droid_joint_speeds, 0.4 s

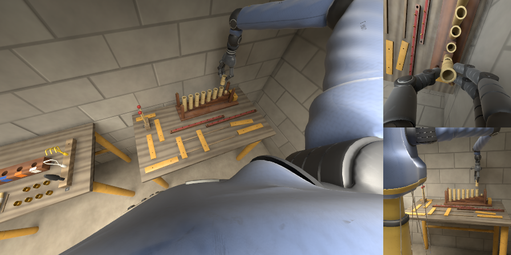R joints 101 48 -120 79 -70 11 106, 861 -498 292, 1 1 -100, 97 26 1, 25, tips 0 -24 176, 15 23 178, -15 24 178. Torso joints 903. Base. Head -16 58. Camera 124 -28 923, 50 -14 -85, -28 -96 0

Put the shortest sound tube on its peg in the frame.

[-0.19, 0.02, 0.01, -0.26, 0.10, 0.00, -0.19, 0.93, 0.000, 0.000, 0.000, 0.000, 0.000, 0.000, 0.000, 0.000, 0.000, -0.008, 0.000, 0.000, 0.000, 0.00, 0.00]
